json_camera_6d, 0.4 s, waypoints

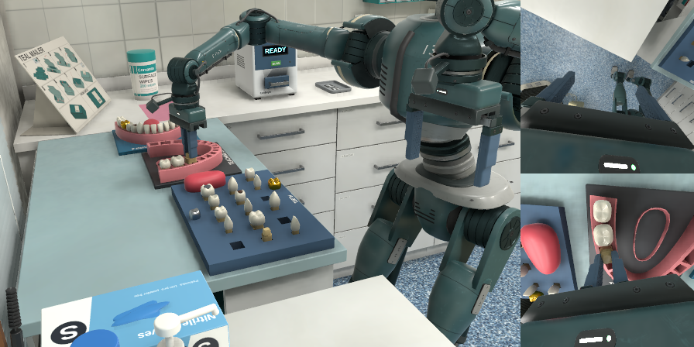R -179 -56 1306, 3 92 39, -59 -30 75, 16. L 261 -15 718, 3 92 40, -52 -32 79, 110. Base. Camera 530, -3 -92 -40
{"right": {"position": [-0.179, -0.056, 1.306], "rotation": [-0.806, 0.255, -0.533, -0.591, -0.303, 0.748], "gripper": 0.016}, "left": {"position": [0.261, -0.015, 0.718], "rotation": [-0.852, 0.232, -0.469, -0.522, -0.323, 0.790], "gripper": 0.110}, "base": [0.000, 0.000, 0.000]}

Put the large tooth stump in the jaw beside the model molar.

{"right": {"position": [-0.179, -0.042, 1.312], "rotation": [-0.806, 0.255, -0.533, -0.591, -0.302, 0.748], "gripper": 0.000}, "left": {"position": [0.261, -0.015, 0.718], "rotation": [-0.852, 0.232, -0.469, -0.522, -0.322, 0.790], "gripper": 0.110}, "base": [0.000, 0.000, 0.000]}
